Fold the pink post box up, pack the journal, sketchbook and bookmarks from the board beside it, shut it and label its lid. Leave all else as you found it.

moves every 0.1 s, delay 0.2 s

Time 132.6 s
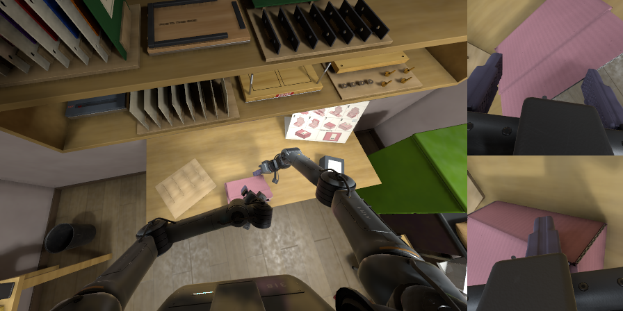C569 R532737311437577487575564517000e581625270 L523690273499591542578527443094e436644234 E495569

L499521497504498502500
L499521499505498503500
L499521500505497504500
L499521501506497504500
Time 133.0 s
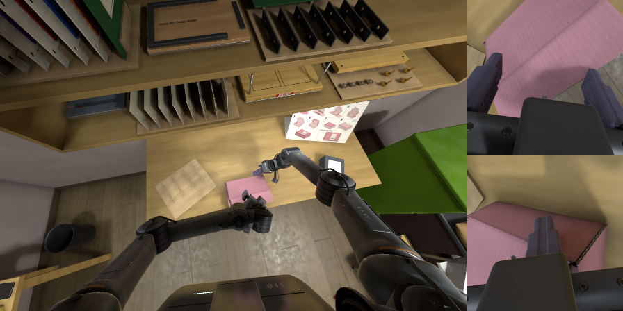C569 R532737311437577487575564517000e581625270 L524697269499590543578527443094e436642238 E495569

L499520500506497503500
L499521500507497504500
L499522500508498505500
R499501497 L498522505507498504500
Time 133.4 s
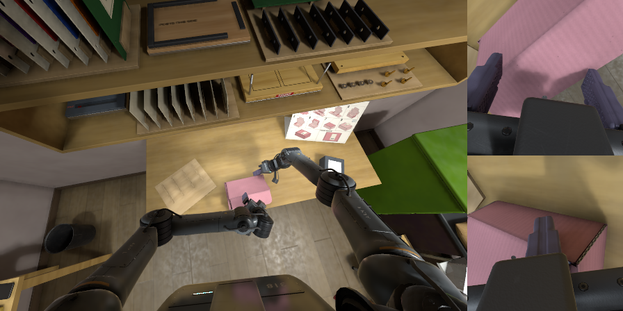C569 R532737311437577486575564517000e581625270 L524706268494587549578534448094e440639244 E495569

L497522509504498503500
L497521515500499501500
L497520520497500500500
L498518520495500498500
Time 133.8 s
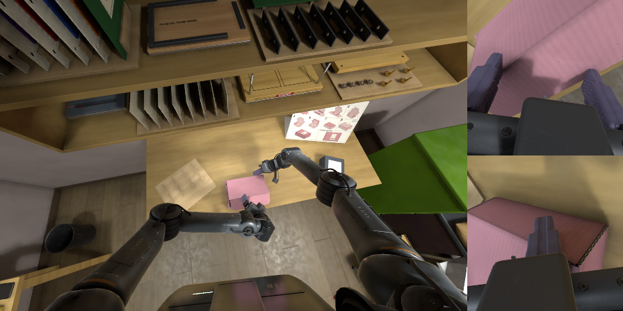C569 R533736312437577488575564517000e581625270 L523715269488583555577543453094e446637246 E495569

L499515518493501497500
L498513509492501498500
L499512504492500498500
L499514500491500497500
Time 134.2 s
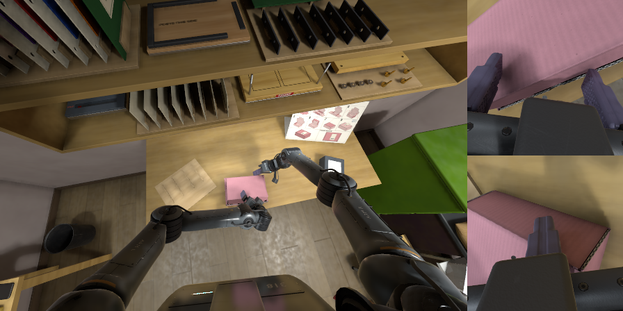C569 R532737312437577487575564517000e582625270 L522721276489587547577537449094e445639243 E495569

L499514499490499497500e501504492
L500509499493499497500
L500504501
hold
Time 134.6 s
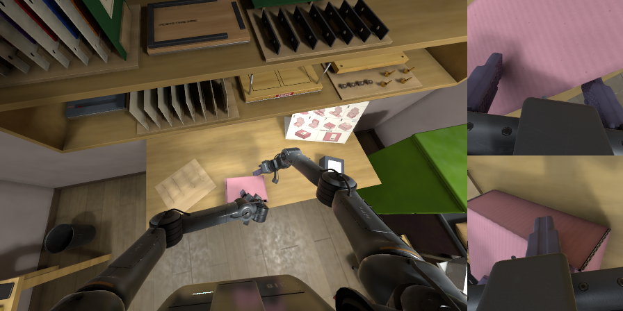C569 R532737311437577487575564517000e581625270 L522726275491593535578529444094e446641240 E495569

hold
R504483500504498501500
R510463505509496503500
R513460494512495504500e563493472
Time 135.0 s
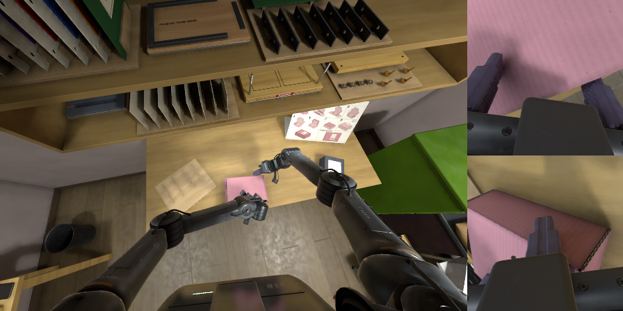C569 R532736311437577487575564518000e587624269 L522726275491593534578528444094e446641240 E495569

R507470475512495504500e556501457
R503477458512495504500
R503478451513495505500
R503484448514495506500 L500501499
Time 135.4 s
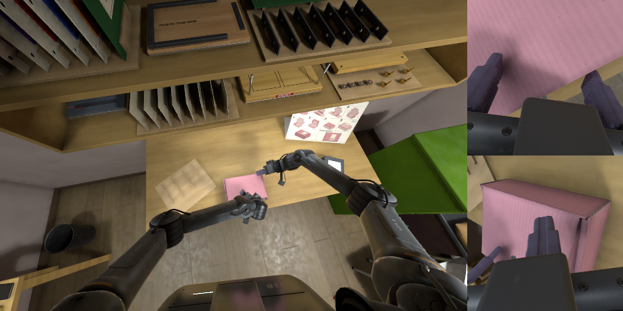C569 R536721304434575496570563534000e613622253 L522726276492594535579527444094e446641240 E495569

R502497448514494506500
R501506459512495504500 L500499496
R501505478 L499493488
R501504493502500501500 L499488482
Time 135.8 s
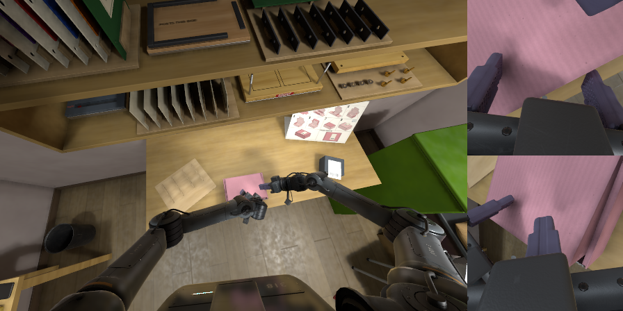C569 R537717283429570505562559552000e626619236 L522726276492594535579527444094e445641240 E495569

R500508497 L498486481
R500514494 L494485481
R500517493 L481485483
R500518493 L470484486
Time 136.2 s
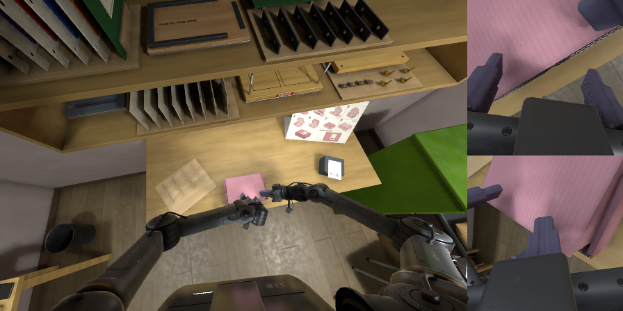C569 R538720279428569507561558555000e626620234 L522721268493594534579526444094e440643236 E495569

R500518493 L466484486
R501516495 L472486488
R501513496 L485493494
R502505499 L497499498
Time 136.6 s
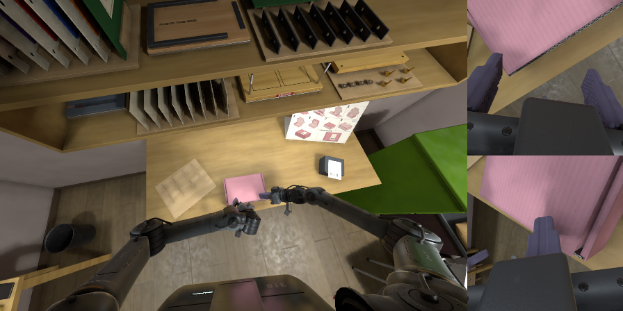C569 R538727276428569507561558555000e622624233 L509714262493594534579526444094e425643232 E495569

R507493500
R511484503
R511480505
R508483504
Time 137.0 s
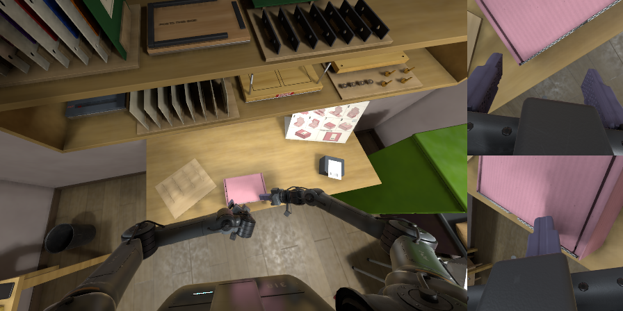C569 R540727276428569507561558555000e624622233 L507713261493594534579526444094e425643231 E495569

R504491502
hold
hold
R500500500
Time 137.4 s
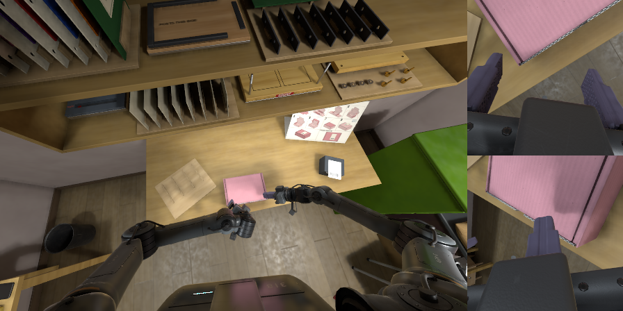C569 R543721277428569507561558555000e627619232 L507713261493594534579527444094e425643231 E495569

R509499502502499497540 L492501500499500498460
R531498507508496489540 L471502499495499492460
R549497513514494481540 L455504502491499487460
R554496514515493479540 L451504512490499485500e451491464
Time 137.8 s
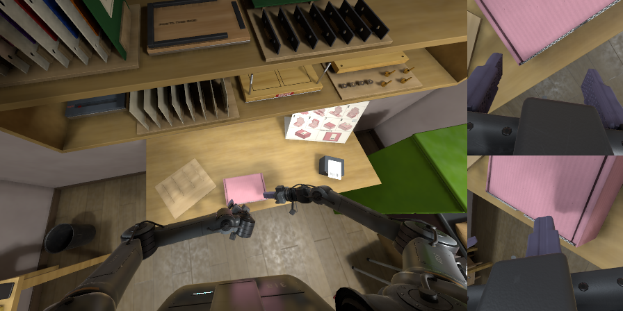C569 R546721278431572508562554557000e630615232 L504713261495594533580523444094e417642228 E495569

R555496513515493479540 L458503525491499484500e468491477
R556496514516493479540 L469502538491499485460e486495495
R556496513515493478540 L480502543490499486460e500497512
R556495514515494478536 L489500543491499487460
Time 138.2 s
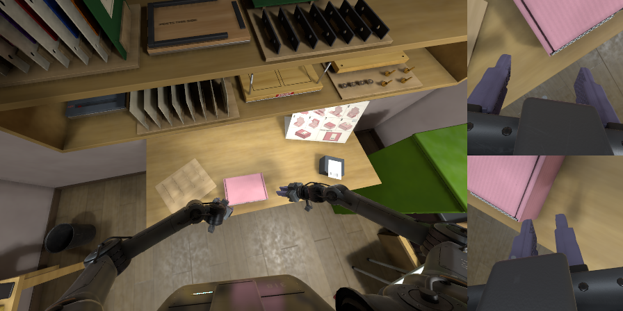C569 R570719284455587521567517572039e638604230 L485715268517597519583497444061e403639218 E495569

R555495515516494479500 L493499537493499489460
R554497513515493479500 L496500526494499492460
R555497513515493478500 L498500517496499495460
R556496514516494479500 L499500508499500498470
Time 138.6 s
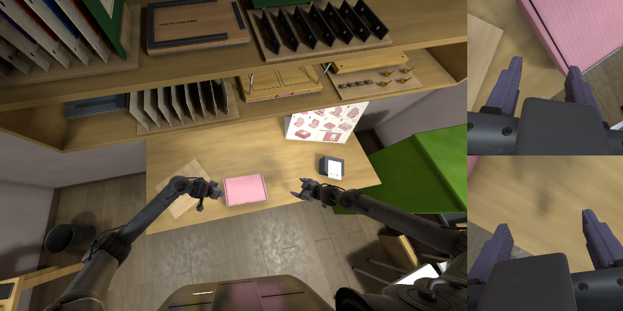C569 R595717290481590538558479579083e642596227 L480715285534594507581475447037e405638227 E495569

R555496512516494479500 L500500501
R555496512516493478500
R555497514515494479500
R555501513513495482500
